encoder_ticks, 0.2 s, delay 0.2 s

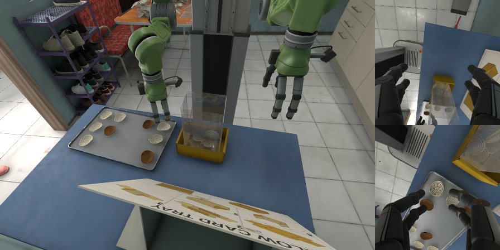R joints -12 -32 44 89 135 127 116, 362 -140 88, -1 0 -100, 86 51 -1, 47, tips 18 -32 147, 18 31 147, -18 31 147, -18 -31 147. L joints 6 -47 74 89 114 155 -63, 356 227 217, 0 0 -100, 99 15 0, 120, tips 19 68 146, 18 -68 147, -18 -68 147, -18 68 146. Torso joints 810. Base. Camera 814 107 555, -65 -21 -73, -26 97 -5
1915,1686,2550,3058,3582,3492,3369,47,18,-32,147,18,31,147,-18,31,147,-18,-31,147,2117,1509,2891,3060,3345,3811,1328,120,19,68,146,18,-68,147,-18,-68,147,-18,68,146,810,0,0,2048

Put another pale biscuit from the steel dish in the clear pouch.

1925,1730,2445,3035,3664,3352,3483,51,18,-34,147,18,34,147,-18,33,147,-18,-33,147,2117,1510,2891,3060,3345,3811,1328,120,19,68,146,18,-67,147,-18,-68,146,-18,68,146,810,0,0,2048
